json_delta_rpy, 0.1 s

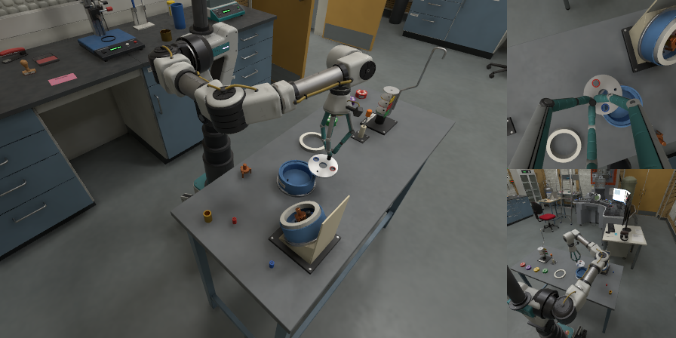R 591 6 140, 15 -11 -98, -76 -64 -4, 9, tips 0 -10 199, 11 6 200, -9 7 199. Base. Camera 855 -701 767, -46 53 -71, 76 65 0

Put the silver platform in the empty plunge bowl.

{"arm": {"position": {"x": -5.0, "y": -5.5, "z": 0.5}, "rotation": {"roll": -0.6, "pitch": -1.0, "yaw": -3.9}, "grip": 0.00}}
